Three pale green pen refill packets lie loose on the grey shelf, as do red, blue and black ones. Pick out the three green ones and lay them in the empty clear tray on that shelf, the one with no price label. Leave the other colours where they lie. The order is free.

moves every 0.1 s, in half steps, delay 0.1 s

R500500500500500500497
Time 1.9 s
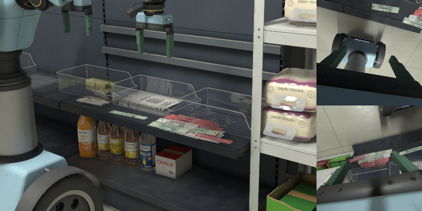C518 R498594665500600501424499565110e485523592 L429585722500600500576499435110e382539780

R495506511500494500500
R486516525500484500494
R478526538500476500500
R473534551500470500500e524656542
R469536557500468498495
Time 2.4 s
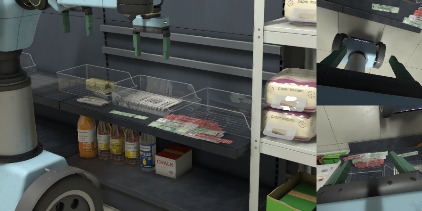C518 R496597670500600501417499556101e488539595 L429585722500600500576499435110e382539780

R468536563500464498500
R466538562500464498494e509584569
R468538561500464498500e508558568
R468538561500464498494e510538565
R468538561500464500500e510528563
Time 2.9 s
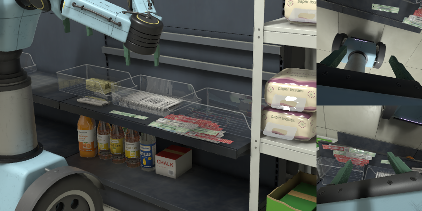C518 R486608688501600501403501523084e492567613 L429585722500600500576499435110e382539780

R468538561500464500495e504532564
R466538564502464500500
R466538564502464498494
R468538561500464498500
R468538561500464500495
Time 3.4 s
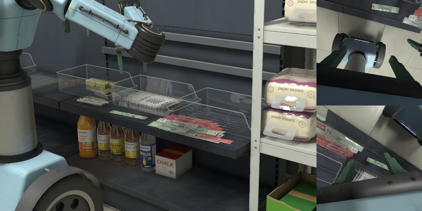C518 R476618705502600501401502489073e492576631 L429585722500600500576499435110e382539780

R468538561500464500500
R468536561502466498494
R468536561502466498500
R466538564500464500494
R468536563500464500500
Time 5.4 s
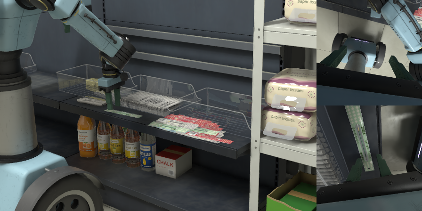C518 R452665753503600503444504417038e467593679 L429585722500600500576499435110e382539780

hold
hold
R489502513
R476504526
R466506539502502500500
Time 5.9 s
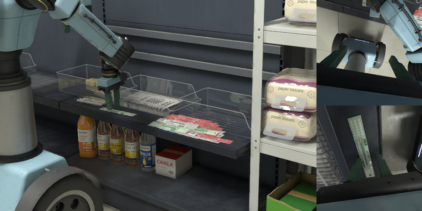C518 R451665755502600503444504417038e467593680 L429585722500600500576499435110e382539780

R462506546
R466504541
R473504533
R488502517
R497500506
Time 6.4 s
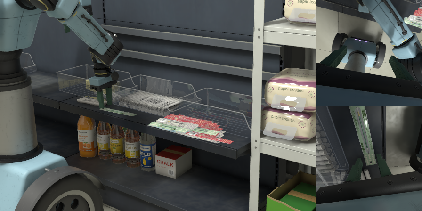C518 R443666764503600504443504418038e456592690 L429585722500600500576499435110e382539780

R500500500500502500500
hold
R500500500
hold
R498502502
R496504502
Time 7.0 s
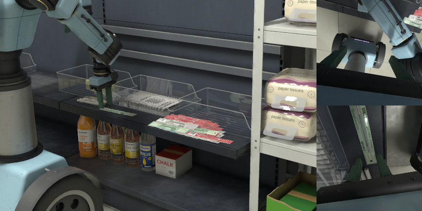C518 R442666765503600504442505418038e456592691 L429585722500600500576499435110e382539780

R494504503
R494506503
R494508505
R498508502
R500508500
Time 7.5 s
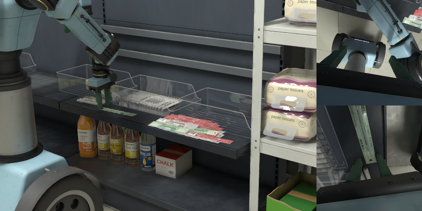C518 R441668766503600504442504418038e454592692 L429585722500600500576499435110e382539780

R500510500
R500510500
R500510500
R500500500
hold
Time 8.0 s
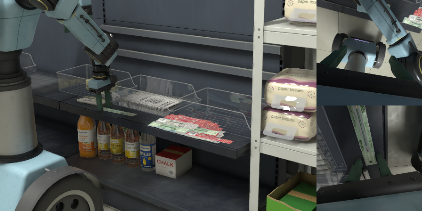C518 R441670766502600503442504418038e452592693 L429585722500600500576499435110e382539780

hold
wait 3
R500500500500500500483
hold
hold
hold
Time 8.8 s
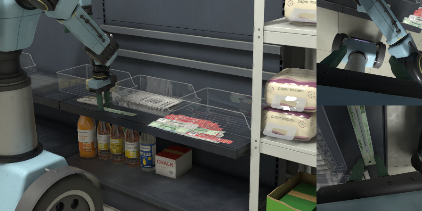C518 R441670765502600504442504418030e453592693 L429585722500600500576499435110e382539780

hold
hold
R500484500
R502462500
R514438495
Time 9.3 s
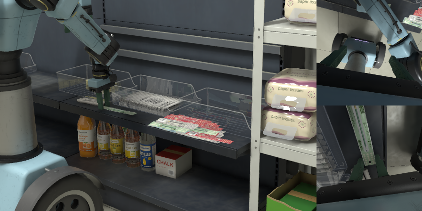C518 R441667766503600504442505418029e453592692 L429585722500600500576499435110e382539780

R529422487
R540416482
R552416477
R565432470
R579452462
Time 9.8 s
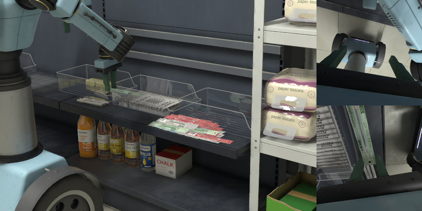C518 R451646761503600504442505418029e467588686 L429585722501600500576499435110e382539780

R588476457500502500500
R592492457500504500500
R592500455500504500500
R592500455500504500500
R592500455500504498500
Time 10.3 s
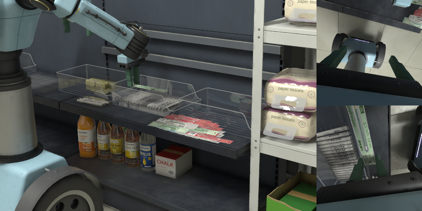C518 R476642750503600504440505420029e480584673 L429585722500600500576499435110e382539780

R592500457
R594500455500502500500
R594498457500504500500
R594498457502504498500
R592500455502504498500
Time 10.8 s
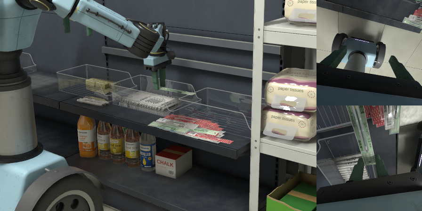C518 R501642738503600504438505422029e488580662 L429585722500600500576499435110e382539780

R594500455
R592502457500504500500
R581520464
R566546472500502498500
R541568486
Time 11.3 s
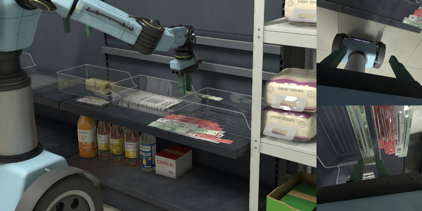C518 R525645727503600504436505424029e491576657 L429585722501600500576499435110e382539780

R516580498
R504584504
R502578504
R502556504
R500532504502500498510
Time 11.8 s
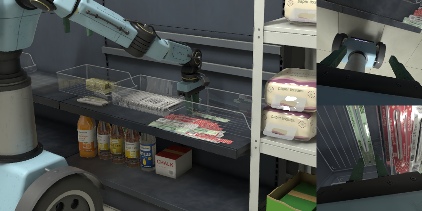C518 R529666726503600504436505424029e484581669 L429585722500600500576499435110e382539780

R500514502502500500507
R498504500500500500500
hold
hold
hold
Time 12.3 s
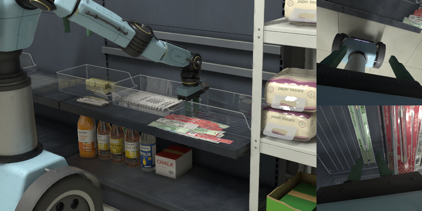C518 R529668726504600505436506424036e482581673 L429585722500600500576499435110e382539780

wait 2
R500474500
R498442498e535488444
R495414494e544476432
R487404493
R465412489500500500500
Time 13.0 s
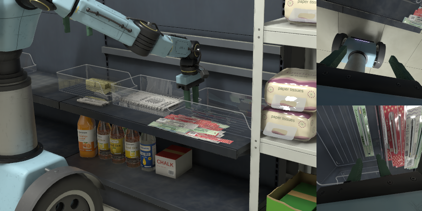C518 R529655726505600505436507424036e488579663 L429585722500600500576499435110e382539780

R440428482502502498503
R415460476502502496500
R401488471501502494504
R397502472501504494500
R397508472503504494500
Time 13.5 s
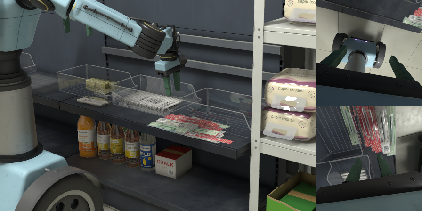C518 R509642720510599507435512425040e493577643 L429585722500600500576499435110e382539780

R409526474503502494500
R423548477501502494500
R452566484
R475578492
R491570495
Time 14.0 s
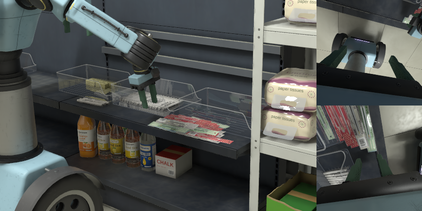C518 R490653714515598509434517427040e489583635 L429585722500600500576499435110e382539780

R496556496
R500530498
hold
hold
hold
R504508502
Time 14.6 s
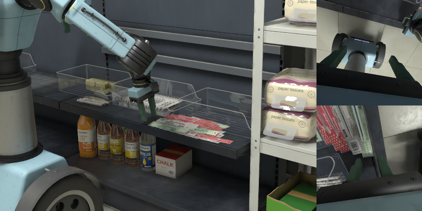C518 R489663713515598508434516427040e485587636 L429585722500600500576499435110e382539780

R508516503
R508522501
R508522501
R506518501
R504512502
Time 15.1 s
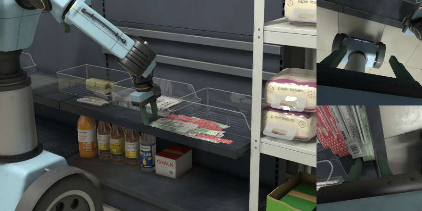C518 R491668714515599508434516427040e485589637 L429585722500600500576499435110e382539780

R502508500
hold
hold
R500498500500500500480
hold
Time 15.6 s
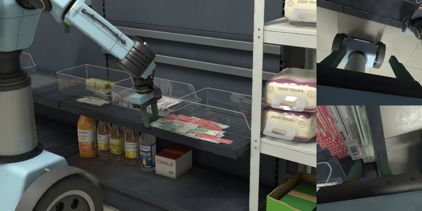C518 R491669714515599508434516427040e484589638 L429585722500600500576499435110e382539780

hold
hold
hold
hold
hold
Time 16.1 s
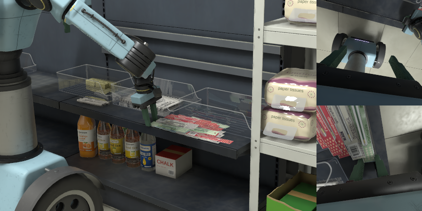C518 R491669714515599508434516427029e484589638 L429585722500600500576499435110e382539780

R498498502
R494498505
R489498511
R485500515
R485500513496500504500
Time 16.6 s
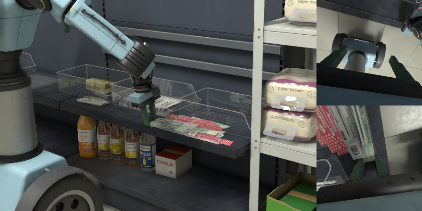C518 R490668716515598509434516427029e484590639 L429585722500600500576499435110e382539780

R489500509491500509500
R495498507485500513500
R498496502481502516500
R500494500482502518500
R500496498482502518500
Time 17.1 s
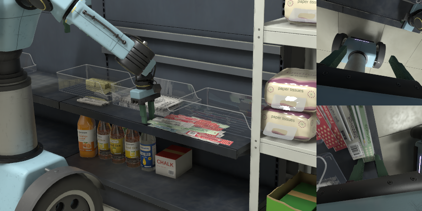C518 R488668717504600497432500426029e483590646 L429585722500600500576499435110e382539780

R500496500480502518500
R500496502480502518500
R500496500480502518500
R500496500481502516500
R498496498487500511500
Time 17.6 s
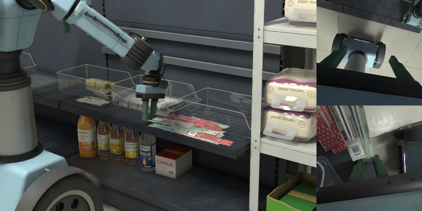C518 R488667717489597480433477429029e482589658 L429585722500600500576499435110e382539780

R493496495493500507500
R493498493
R493500493
R495502492
R495502494
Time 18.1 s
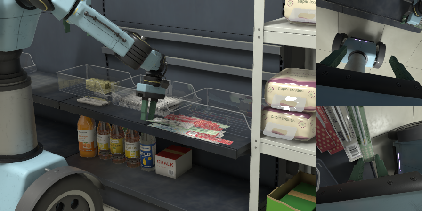C518 R486666716483595473435469431029e481589661 L429585722500600500576499435110e382539780

R496500496
hold
hold
hold
R498500498
R495494494
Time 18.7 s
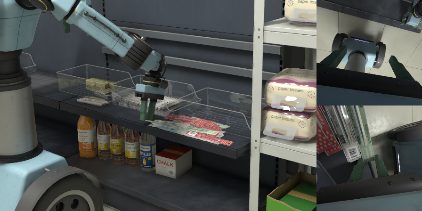C518 R485667715483595474435469431029e482589659 L429585722500600500576499435110e382539780

R497474494
R502452498504500498500
R519436506513500493500
R535430511523500486500e534466453
R550430515528498481500
